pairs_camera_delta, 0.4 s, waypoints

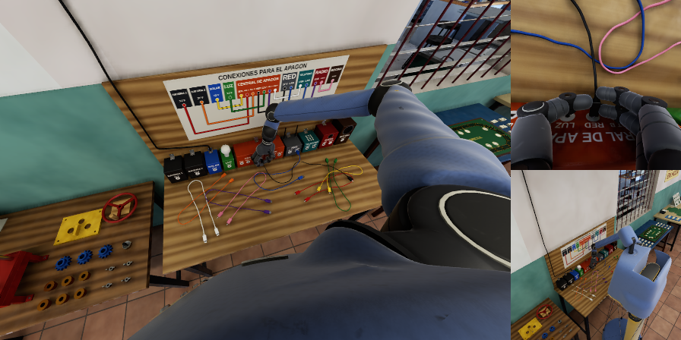R 43 -43 1075, -12 60 79, -93 20 -29, 6, tips 0 -17 158, 15 9 161, -15 15 160. Base. Head -20 54. Camera 884, 0 -58 -81

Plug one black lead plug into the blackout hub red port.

position x=-3 y=-9 z=+6 rotation rx=+0.2 ry=+0.1 rz=+0.1 grip=-6 thumb thumb_x=+0 thumb_y=+11 thumb_z=-6 index index_x=+0 index_y=-10 index_z=-6 middle middle_x=+0 middle_y=-10 middle_z=-5 | base forward=+0 left=+0 turn_left=+0.0
